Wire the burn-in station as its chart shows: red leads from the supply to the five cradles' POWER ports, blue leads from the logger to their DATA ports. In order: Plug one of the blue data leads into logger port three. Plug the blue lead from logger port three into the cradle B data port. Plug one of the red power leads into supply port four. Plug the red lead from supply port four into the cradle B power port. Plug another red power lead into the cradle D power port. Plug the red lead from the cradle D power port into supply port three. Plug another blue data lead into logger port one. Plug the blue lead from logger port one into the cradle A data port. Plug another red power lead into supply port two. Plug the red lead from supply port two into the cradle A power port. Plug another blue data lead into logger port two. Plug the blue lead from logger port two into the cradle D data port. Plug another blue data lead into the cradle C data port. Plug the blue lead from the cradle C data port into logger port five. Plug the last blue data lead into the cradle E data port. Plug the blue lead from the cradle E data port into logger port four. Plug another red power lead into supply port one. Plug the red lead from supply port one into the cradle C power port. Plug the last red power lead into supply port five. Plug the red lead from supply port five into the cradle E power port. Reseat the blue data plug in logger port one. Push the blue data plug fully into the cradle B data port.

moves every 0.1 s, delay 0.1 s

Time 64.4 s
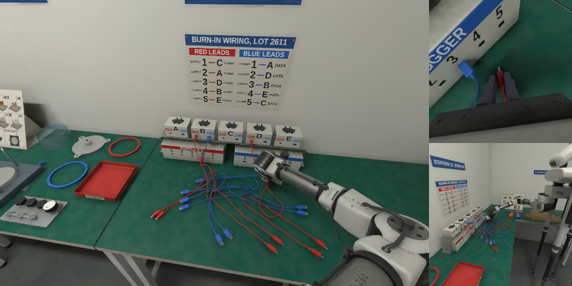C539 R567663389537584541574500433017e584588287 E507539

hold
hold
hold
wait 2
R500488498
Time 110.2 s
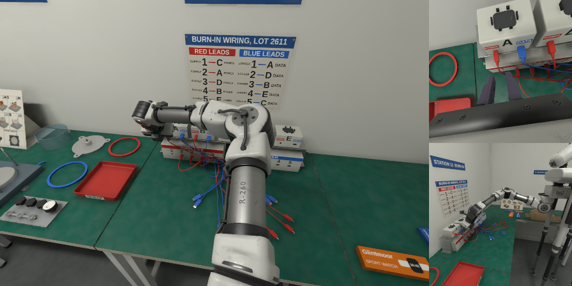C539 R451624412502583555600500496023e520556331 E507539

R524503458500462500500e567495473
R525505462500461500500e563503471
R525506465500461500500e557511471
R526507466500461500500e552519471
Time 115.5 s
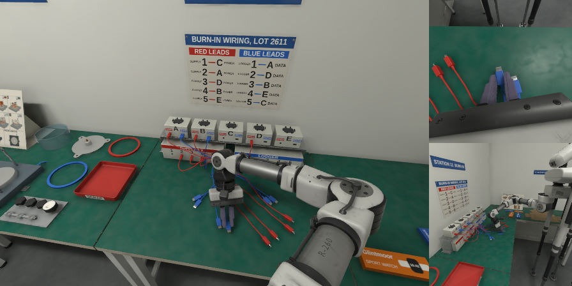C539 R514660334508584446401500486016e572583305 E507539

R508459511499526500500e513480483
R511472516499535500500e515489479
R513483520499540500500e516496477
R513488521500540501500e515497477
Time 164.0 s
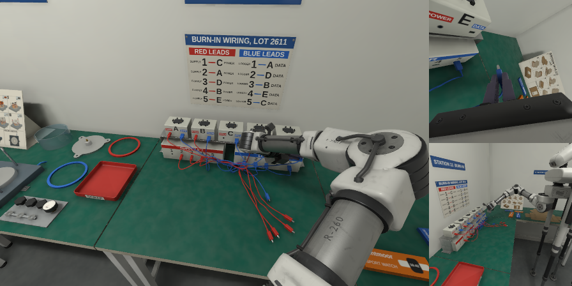C539 R585622383589539522543412481009e568552302 E507539

R509514531493480471500e497531515
R506519532494489469500e484538529
R503518529496495477500e485542526
R502515522498499487500e492538514
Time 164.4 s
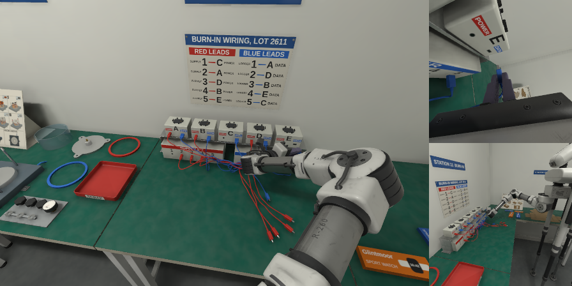C539 R588626394590510542512401498009e569565307 E507539

R502508511500500495500e496520506
Re498508503
R501500500
hold
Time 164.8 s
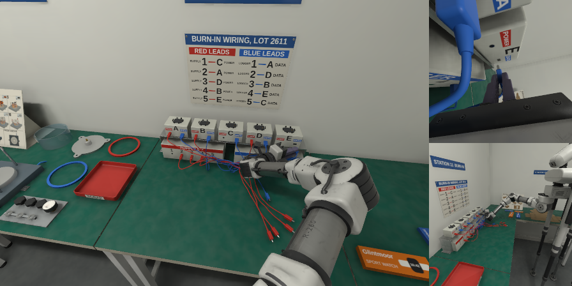C539 R588630400590500543500400500009e566575311 E507539

hold
hold
R501500504
R502500509
R502500511
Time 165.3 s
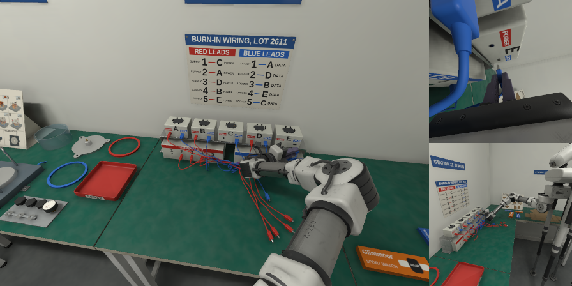C539 R588630401590500543500400500009e566576311 E507539

R503500511
R503500510
R504500514
R504500514e498505502
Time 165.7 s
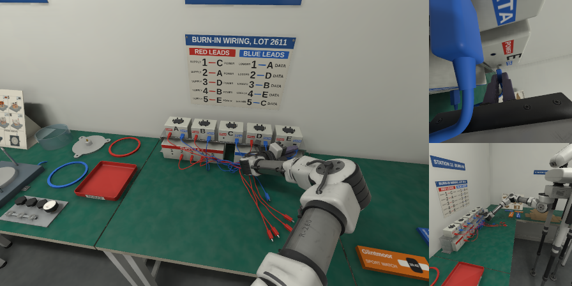C539 R589630404591500542500400500009e565577313 E507539

Re500505500
hold
hold
R502500508
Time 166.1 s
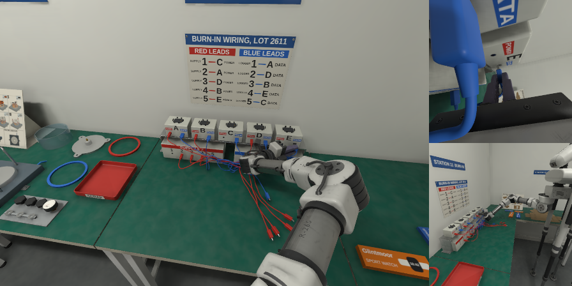C539 R589629404591500540500400500009e565578313 E507539

R501500501
R500500495
R498500491
R499499491
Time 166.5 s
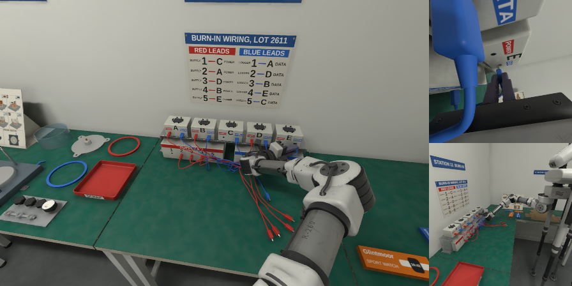C539 R589629403590500543500400500009e566577311 E507539

hold
hold
hold
R501500504
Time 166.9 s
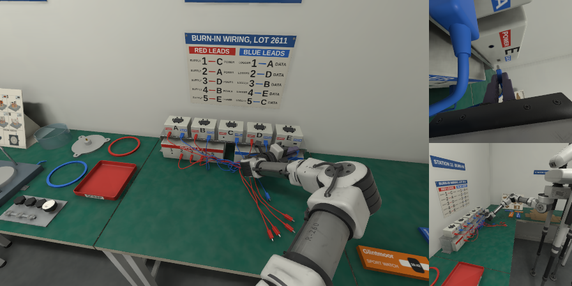C539 R589629400590500543500400500009e568576310 E507539

R501499508
R501500511
R502500511
R503500511500500499500e494501508
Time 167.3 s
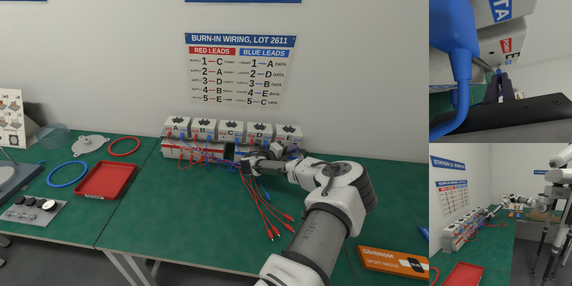C539 R589629403590500543500400500009e566577311 E507539

R504500514
R505500515
hold
hold
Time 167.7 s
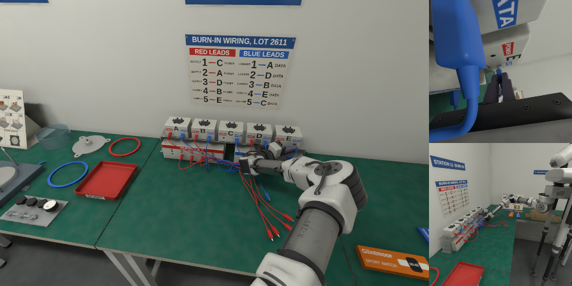C539 R589630404592499540499400500009e565579314 E507539

R503500508
R502500501
R501500495
R499500491
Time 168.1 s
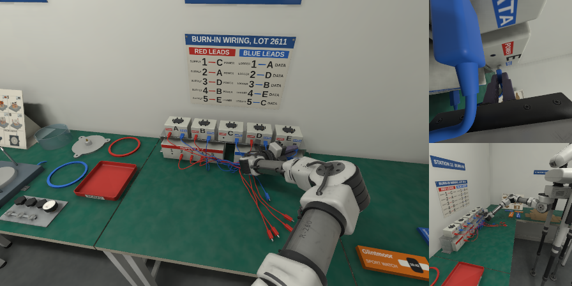C539 R589630403591499541499400500009e565578312 E507539

R499499491
hold
hold
R500500500
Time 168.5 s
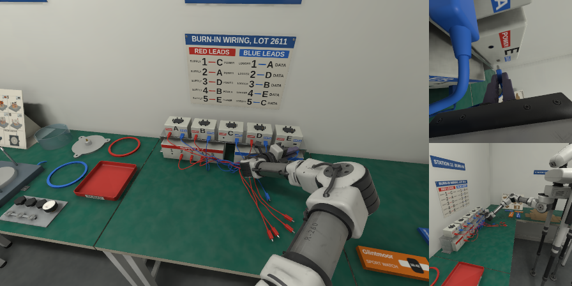C539 R589630401590500543500400500009e567577310 E507539

R500500500
R501501504
R502502508500500501500
R502501510
R502500511
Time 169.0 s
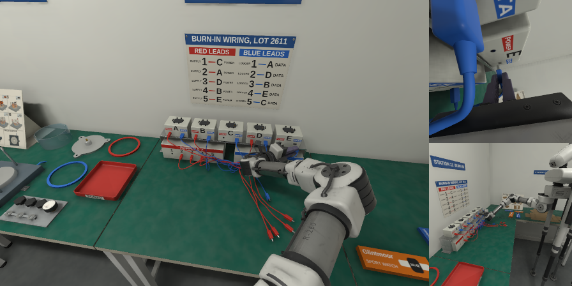C539 R589630403591500542500400500009e567578310 E507539

R503500511
R504500514e494501506
R504500515e494497505
Re497499503
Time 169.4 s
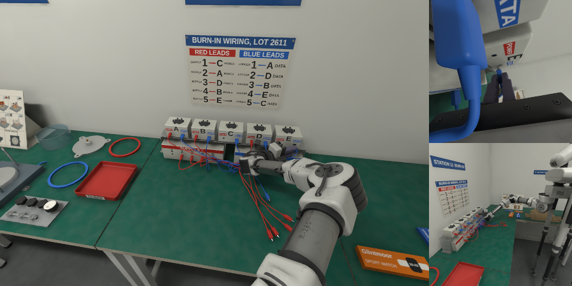C539 R589631404592500540500400500009e565580313 E507539

hold
hold
R503500508
R502499501
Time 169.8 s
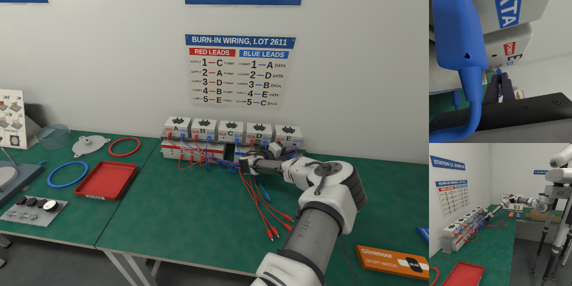C539 R589630404592500540500400500009e565579314 E507539

R500499495
R499499490
R499499491
hold
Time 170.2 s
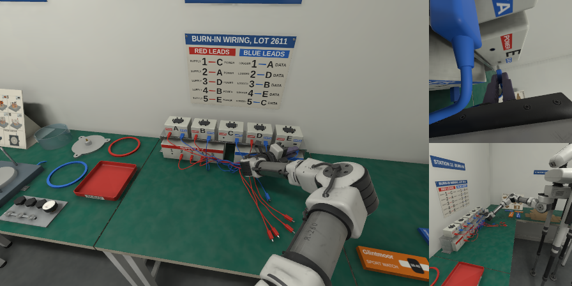C539 R589630401590500543500400500009e567577310 E507539

R500501500
hold
hold
R500500504
R500499508500500499500
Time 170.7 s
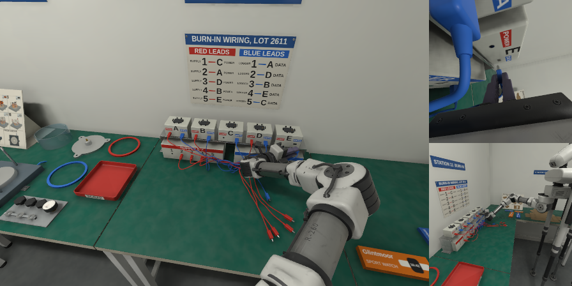C539 R589630401590500543500400500009e567577310 E507539

R501499511
R502500511
R503500511e493502507
R504500514
